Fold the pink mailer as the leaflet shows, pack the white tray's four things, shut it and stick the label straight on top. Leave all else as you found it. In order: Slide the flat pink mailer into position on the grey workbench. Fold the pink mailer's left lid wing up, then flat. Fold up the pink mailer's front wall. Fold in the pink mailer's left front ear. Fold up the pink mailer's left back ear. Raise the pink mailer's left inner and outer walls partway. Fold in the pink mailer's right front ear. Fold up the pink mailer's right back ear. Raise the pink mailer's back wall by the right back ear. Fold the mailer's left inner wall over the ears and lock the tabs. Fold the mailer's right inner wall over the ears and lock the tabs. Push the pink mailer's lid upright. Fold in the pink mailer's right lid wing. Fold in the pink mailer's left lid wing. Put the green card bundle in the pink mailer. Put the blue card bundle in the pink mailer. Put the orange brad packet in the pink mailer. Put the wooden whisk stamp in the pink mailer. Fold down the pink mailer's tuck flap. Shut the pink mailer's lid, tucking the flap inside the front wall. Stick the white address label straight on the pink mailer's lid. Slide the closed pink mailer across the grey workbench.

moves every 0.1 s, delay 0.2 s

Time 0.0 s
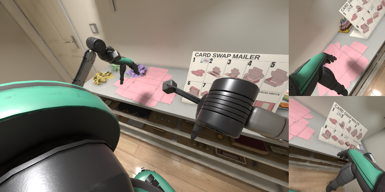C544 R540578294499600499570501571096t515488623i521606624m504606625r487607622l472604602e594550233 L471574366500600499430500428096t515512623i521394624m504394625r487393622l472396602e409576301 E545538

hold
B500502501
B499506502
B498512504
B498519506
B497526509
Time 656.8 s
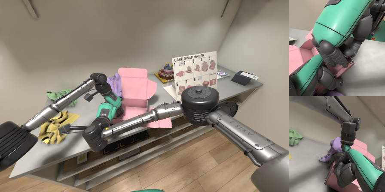C541 R449602331476585547506453588000t521544580i517550625m506544574r490540566l478539560e541553303 L453615344465594507409465521049t514481624i521414625m505418626r489459603l479458551e409567277 E494533

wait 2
L498503504499497499500
L498501504499495496500
Ri498503500 L498500505500494495500i501508500m500501500r498493505
Ri498504500 L497499505500494495500i500515500r496489508
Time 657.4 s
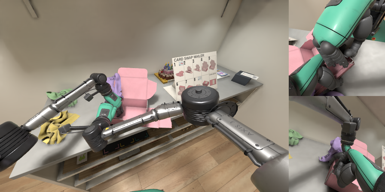C541 R449602330476585547506453588000t521544580i517550625m506544574r490540566l478539560e541553303 L453615344467594506408466520051t514481624i522410625m506419626r490459603l479458551e409567277 E494533

L497498505499494495500r496488509
L497499504499495495500r496488507
L497500504499497496500r499495503
Lr502504497
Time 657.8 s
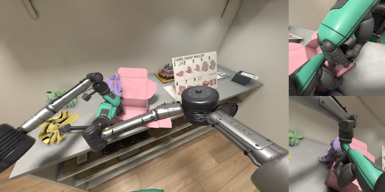C541 R449602330476585547506453588000t521544580i517550625m506544574r490540566l478539560e541553302 L453614344474596504404474513043t514479624i522423625m505419626r486447612l479458551e407567275 E494533

Lr504513492
Lr504513492
Li499510500m499507500r503508501
Ri498504501 Li499509501m498511501r502508500
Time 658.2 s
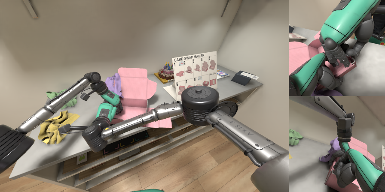C541 R449602330476585546506454588000t521544580i517550625m506544574r490540566l478539560e541553302 L453613344476597503404476511042t514478624i522423625m505419626r487448610l479458551e407568275 E494533

Li499510500m499511500r502508500
Li500506500m500511499r501508500
Ri498503500 Lr501508500
Lr500507500
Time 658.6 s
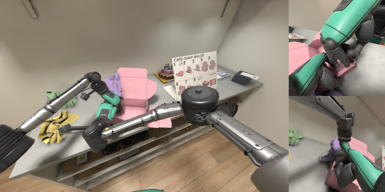C541 R449602330476585546506454588000t521544580i517551625m506544574r490540566l478539560e541553302 L453613345476597503404476512032t514479624i521434626m504431626r490454612l479458551e407568275 E494533

Lr500502502
hold
hold
hold
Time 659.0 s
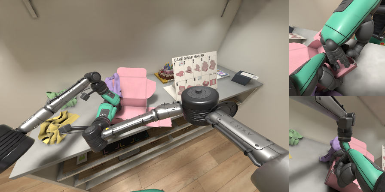C541 R449602330476585546506454588000t521544580i517551625m506544574r490540566l478539560e541553302 L453613344476597503404476512029t514480624i521436626m504436625r489457615l479458551e407567275 E494533

hold
hold
hold
Lt502486501i500508500m500511499r500496503
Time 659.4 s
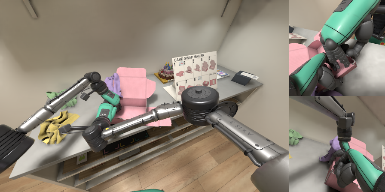C541 R449602330476585547506454588000t521544580i517551625m506544574r490540566l478539560e541553302 L453613344476597503404476512029t514480624i521436626m504436625r489456616l479458551e407567275 E494533

Lt501483501i500513497m500513496r499494505
Li499515496m500513495r499494505
Lt501487499i499509496
L502505502i499511495m501507496r500503499
Li499514493m501510494r501508494
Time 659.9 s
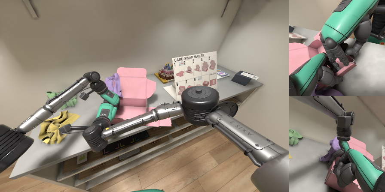C541 R450603331477585547506453588000t521544580i517551625m506544574r490540566l478539560e541553303 L452613345476597503404476511012t513475627i521447624m504448622r488449621l479458551e407567275 E494533

Li499516492m501512492r501509494
hold
hold
L501503502500500501500
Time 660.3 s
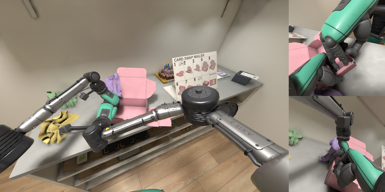C541 R450602330477585547506453588000t521544580i517551625m506544574r490540566l478539560e541553302 L452613345477597503403476511006t514475627i520454621m504455618r489456617l479458551e407567275 E494533

Li502496501m501494503r501496502
Li502494502m501491505r501493503
Li503494502m501489506r502492503
L501504502i502499500m502493503r501495502
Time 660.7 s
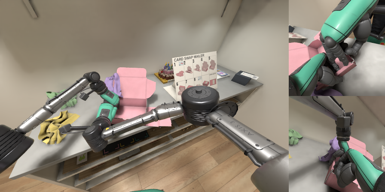C541 R450603330477585547506453588000t521544580i517551625m506544574r490540566l478539560e541553302 L452613345476597503403476511010t514475627i521450622m505450621r490453618l479458551e407567275 E494533

L500505502i500504499m500503499r499500500
L499505501i497510497m499507497r498505498
L498505501
L498506502
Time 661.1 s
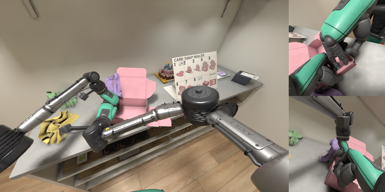C541 R450603330477585547506453588000t521544580i517551625m506544574r490540566l478539560e541553302 L452613345476597503403476511009t514472626i522449623m505448622r489450619l479458551e407567275 E494533

L497506502
hold
Li500504497m500503498r501504499
Lm500505496r501505498
Ri499503500 Li500506496m500506495r501507497
Li500509495m501507495r501508496
Li499511494m501507495r501508495
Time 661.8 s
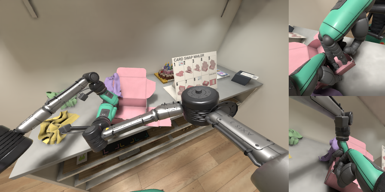C541 R449603330477585547506454588000t521544580i517551625m506544574r490540566l478539560e541553302 L451613345476597503404476511006t514471626i521450622m504451620r489453618l479458551e406568274 E494533

Li498512495m501507496
L497504502
hold
Li502499500m499500501r499498501
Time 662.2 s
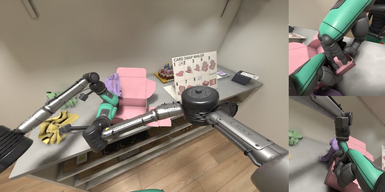C541 R449603330476585546506454588000t521544580i517551625m506544574r490540566l478539560e541553302 L452614344477597503403476511006t514474627i518454621m507452619r491456617l479458551e406568274 E494533

L496505503i502496500r499495502
R501517505 L497507503i502496500r498494503
L499509502i502499499m498502499r498497502
R500518505 L500510502i502503499m499504498r498501500
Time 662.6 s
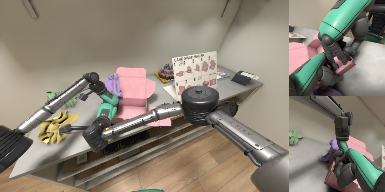C541 R450603331477585547506453588000t521544580i517551625m506544574r490540566l478539560e541553303 L451614345476597503403476511006t514471626i520450621m506450621r489451619l479458551e406568275 E494533

L500510502i501507499m499505497r500503499
L500510502
L499510502i498503500m500501500r501503499
Li498504499r501502499
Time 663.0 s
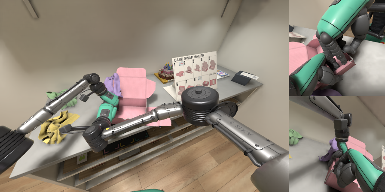C541 R450603331477585547506453588000t521544580i517551625m506544574r490540566l478539560e541553303 L451615345476597503403476511006t515473626i523452622m504452620r488452619l479458551e407568275 E494533

Li498505498r501502498
Ri499502500 Li498507497r501503498
Li498507496m500500501r501503497
Lr500504497
hold
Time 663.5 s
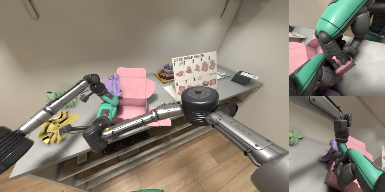C541 R449603331476585547506453588000t521544580i517551625m506544574r490540566l478539560e541553303 L451615345477597503403476511006t514473626i520452622m505452620r490454618l479458551e407568275 E494533

Ri499501500
hold
Lt502481496i502505496m500505494r500501497
Lt505468490i502506495m500507493r499500497
Lt506463486i501509494m501509492r499500497
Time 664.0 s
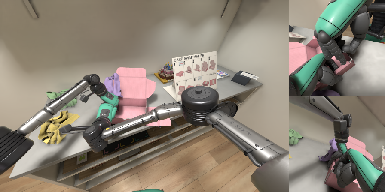C541 R449603331477585547506453588000t521544580i517551625m506544574r490540566l478539560e541553303 L451616345477597503403476511006t514473626i519452621m505451621r489454616l479458551e407568274 E494533

Lt506462484i498514491m502513490r500502496
Ri499501500 Lt506462483m503513490r501505494
Lt504461482i497515491m501513489r502508493
hold
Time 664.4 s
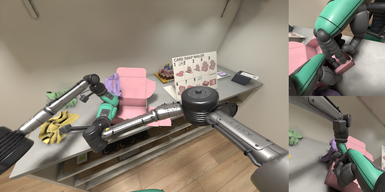C541 R450603331477585547506453588000t521544580i517551625m506544574r490540566l478539560e541553302 L451616345477597503403476511003t516469626i523451620m504451619r488453613l479458551e407568274 E494533

Lt498486497i498509495m500507495r502504500
Lt500478495i499514491m501512491r502507500
Li499515491m502513490r502508500
Lt501477494i499514490m503513489r501509499
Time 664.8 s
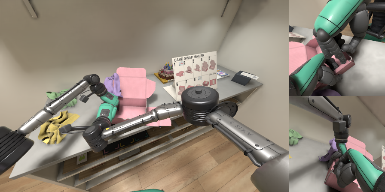C541 R450603331477585547506453588000t521544580i517551625m506544574r490540566l478539560e541553303 L451616345477597503403476511004t515470626i521451620m503451618r489454613l479458551e407568274 E494533

Lt500477494i499514490m502513489r501510496
R501519505 Lt500478495i499514490m500513489r500510492
hold
L498507502
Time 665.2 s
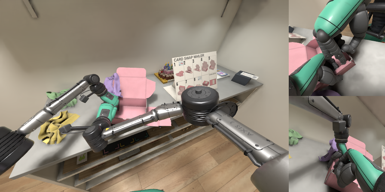C541 R449603331476585547506453588000t521544580i517551625m506544574r490540566l478539560e541553303 L452616345478597504403477512004t515472626i520454618m505453616r490456616l479458551e407569274 E494533

L498508502i499508497m500506498r500499497
L498509502t500477495i499510496m500509496r500498498
L498510502m501510495r500498498
Lt501478496i501513493m502511495r500500498
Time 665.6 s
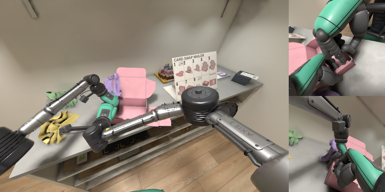C541 R450603331476585547506453588000t521544580i517551625m506544574r490540566l478539560e541553303 L452616345478597503403478512004t515472627i519453619m504453616r489455613l479458551e407569274 E494533

Li498514490r500501500
Lt501478495i498514490m501511493
hold
hold
